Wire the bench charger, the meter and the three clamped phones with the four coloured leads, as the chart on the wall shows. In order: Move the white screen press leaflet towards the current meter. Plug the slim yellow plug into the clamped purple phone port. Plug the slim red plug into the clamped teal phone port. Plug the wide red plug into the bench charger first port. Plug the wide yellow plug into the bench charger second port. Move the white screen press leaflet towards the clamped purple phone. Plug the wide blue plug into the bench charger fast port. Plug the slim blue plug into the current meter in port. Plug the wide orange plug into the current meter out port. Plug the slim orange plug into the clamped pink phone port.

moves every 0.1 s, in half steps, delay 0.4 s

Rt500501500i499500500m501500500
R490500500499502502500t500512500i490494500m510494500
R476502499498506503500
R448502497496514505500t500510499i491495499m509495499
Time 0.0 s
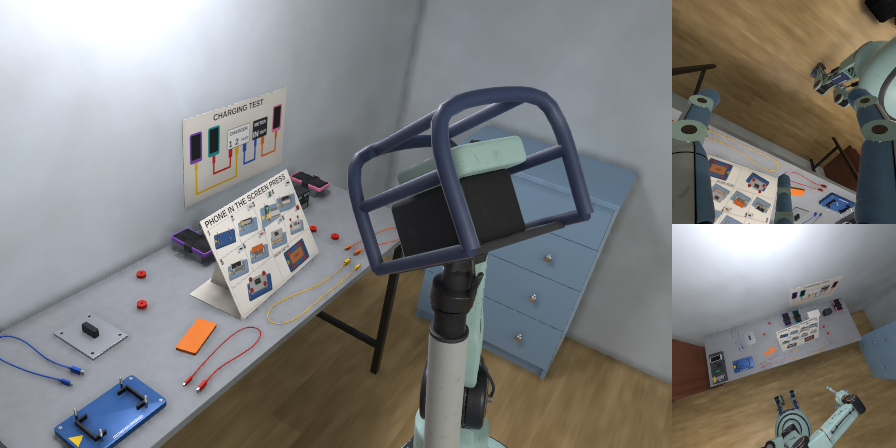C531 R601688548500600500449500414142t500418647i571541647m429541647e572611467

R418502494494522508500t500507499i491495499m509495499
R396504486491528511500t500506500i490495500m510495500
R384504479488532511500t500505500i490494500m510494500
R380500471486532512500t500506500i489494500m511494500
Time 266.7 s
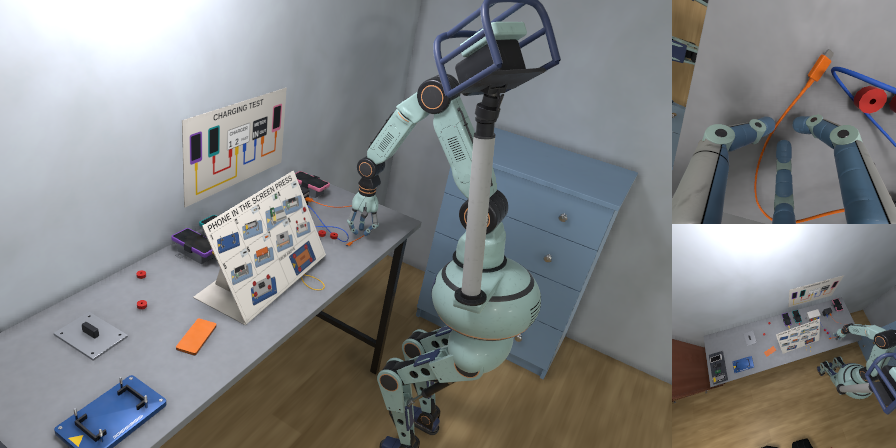C531 R555763682501600501418500557024t500480646i517510647m483510647e591626656

R527500486500486500500
R531500484500484500500
R532500482500482500500
R527500486500486500500
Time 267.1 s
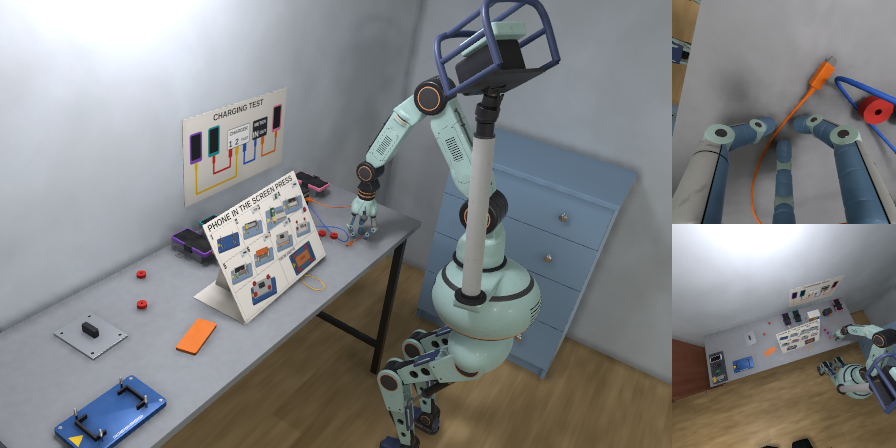C531 R556765680500600500416500555024t500480646i517510647m483510647e591626656

R521498489500492500500
R509490495
R498482496
R489476491498500499500
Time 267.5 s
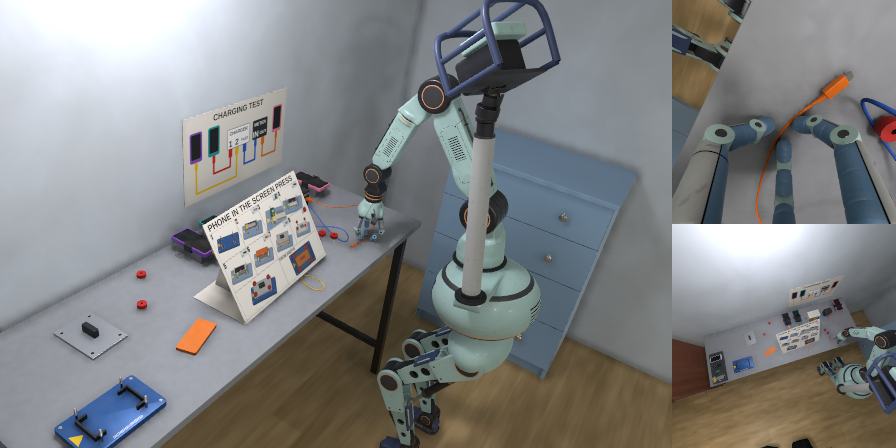C531 R563765677500600501410500544024t500480646i517510647m483510647e594623655

R484476482497498498500t500504500i497498500m503498500
R469482465496496492500t500503499i496497498m504498498
R457490451494494488500t500503500i497498500m503498500
R462496455494492488500t500502500i496498499m503498499
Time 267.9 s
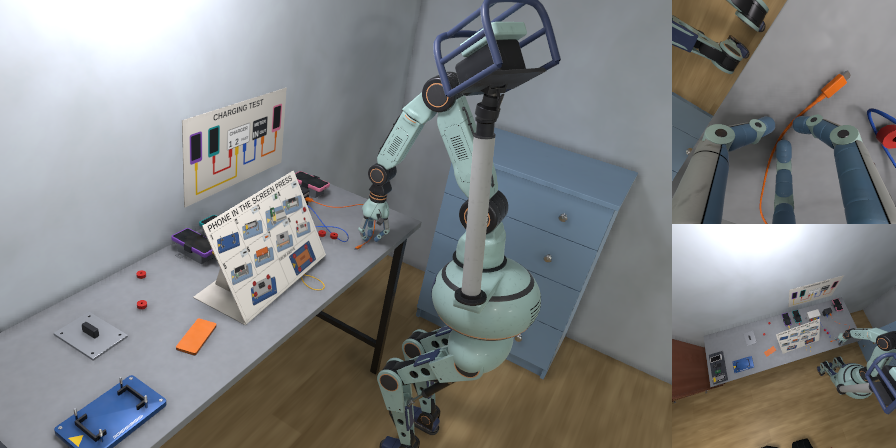C531 R564763676500600501409499542024t500480646i517510647m483510647e596622653

R473498466496494492500t500501501i500500501m500500501
R486498482498498496500t500502499i497498499m503498499
Rt500500501i501501501m499501501
R500500500498500499500t500499500
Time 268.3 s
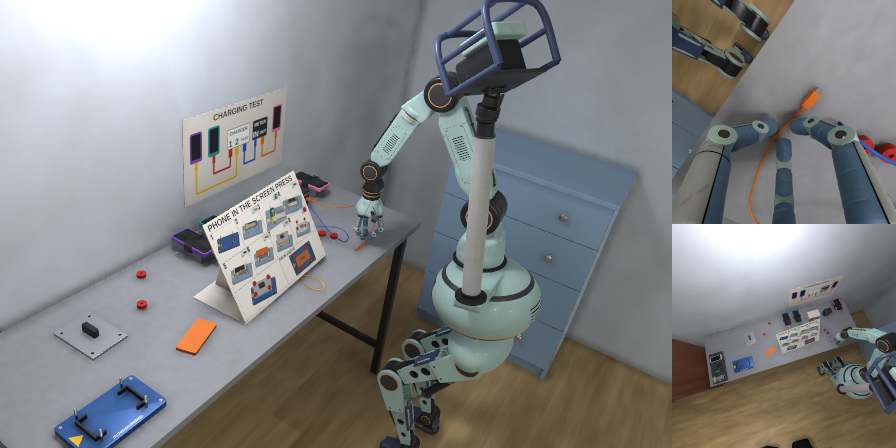C531 R557759667506600497408507539016t500483646i514508646m486508646e593622649

hold
hold
R494504501500508500500
R486508502500514500500
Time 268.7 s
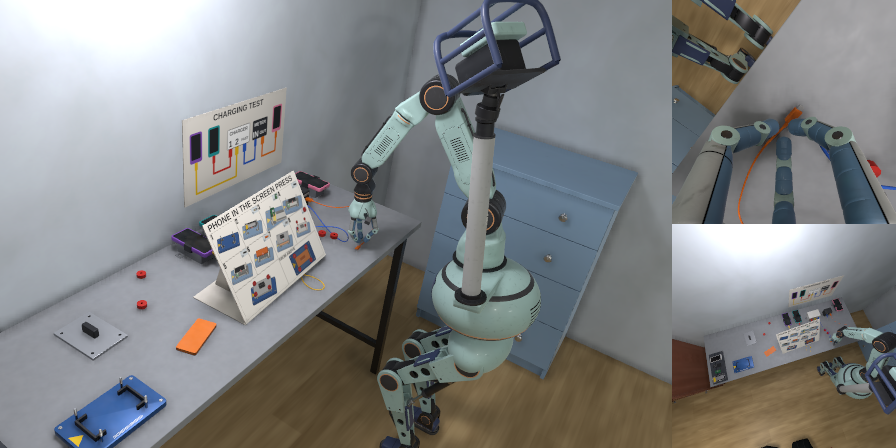C531 R554758664510599496408510537014t500485647i513507646m487507646e591622648

R482508501500516500500
R483508502500514500500
R492504501500508500500
hold
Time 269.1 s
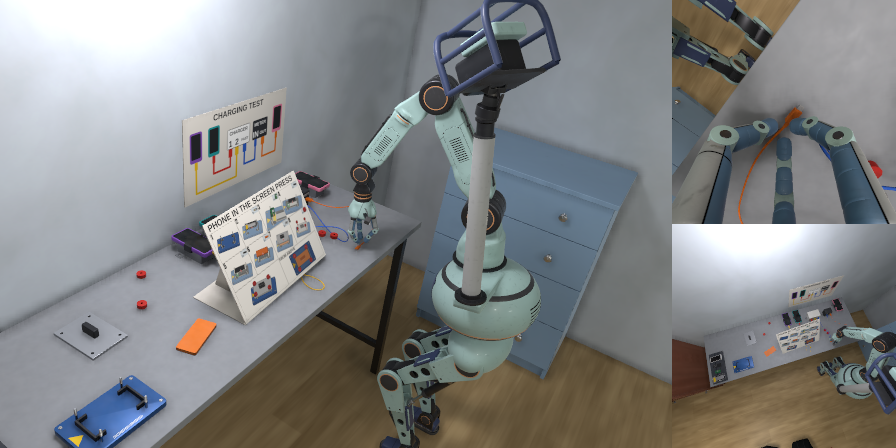C531 R554759664510599496409511540016t500484646i514508647m486508647e590623649

R498500499
hold
hold
hold
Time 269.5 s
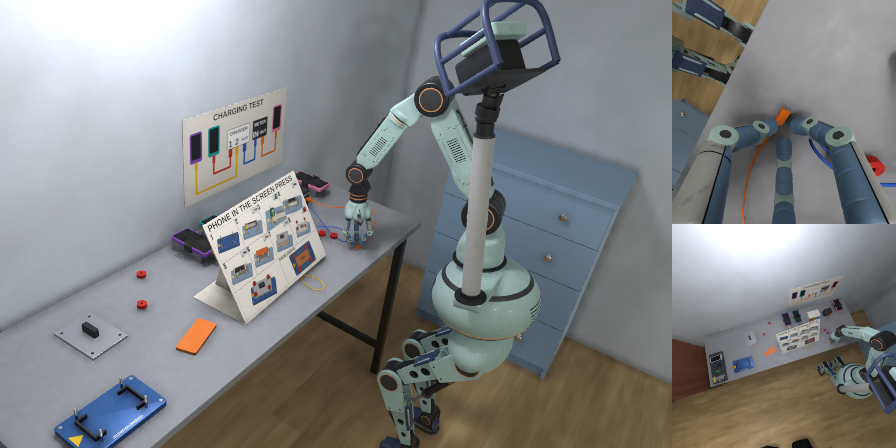C531 R551760664510599495413511548016t500484646i514508647m486508647e588625649

R502506501
R502512501
R500514500
R500514500502498501500
hold
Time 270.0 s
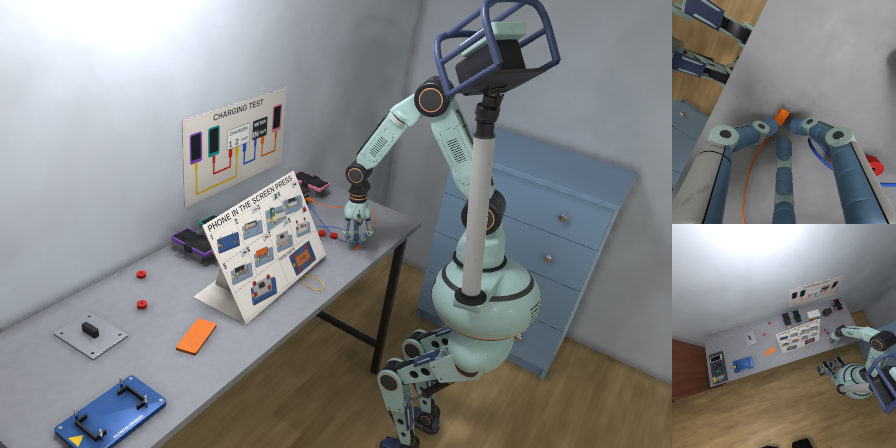C531 R551760664510599495413511548016t500484646i514508647m486508647e588625649

hold
hold
R500502500
R500506500
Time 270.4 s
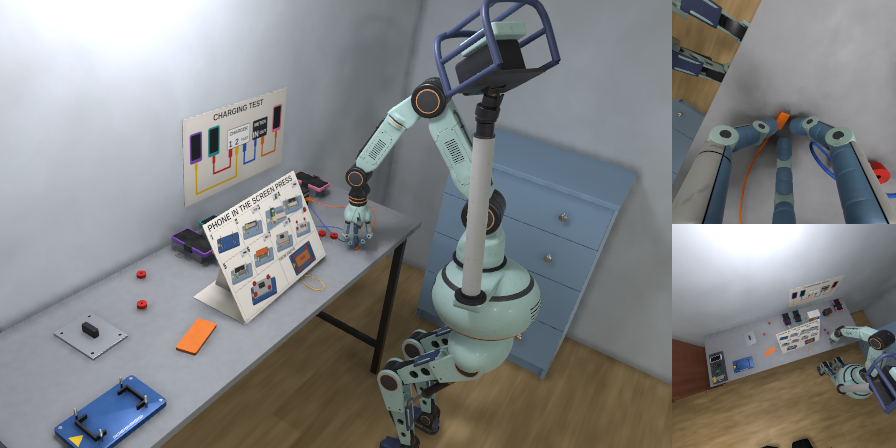C531 R551763664509599496412510547016t500484646i514508647m486508647e586626650

R500506500
R500506500t500501500
R500508500
R500508500
R500500500
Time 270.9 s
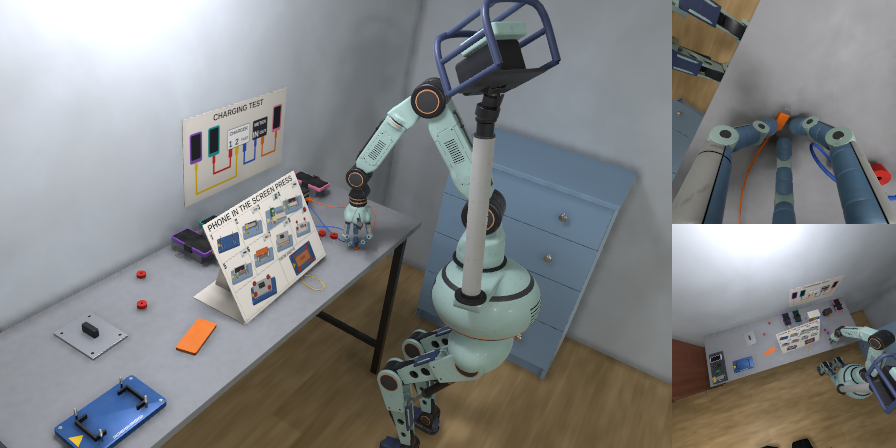C531 R551764664509599496412510547016t500483646i514508647m486508647e586626650

hold
hold
hold
hold
